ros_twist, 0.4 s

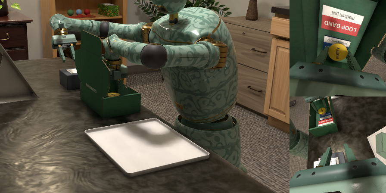R 587 -314 823, 0 70 -71, 100 0 0, 40. L 511 14 734, 0 0 -100, -100 0 0, 57. Base. Camera 1227 1575 1294, -46 -83 -31, -88 48 3

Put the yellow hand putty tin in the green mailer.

right_twist: {linear: {x: 0.000, y: 0.000, z: 0.000}, angular: {x: 0.00, y: 0.00, z: 0.00}}
right_gripper: {position: 0.040}
left_twist: {linear: {x: 0.000, y: 0.000, z: -0.066}, angular: {x: 0.00, y: 0.00, z: 0.00}}
left_gripper: {position: 0.052}
cmd_vel: {linear: {x: 0.000, y: 0.000}, angular: {z: 0.000}}
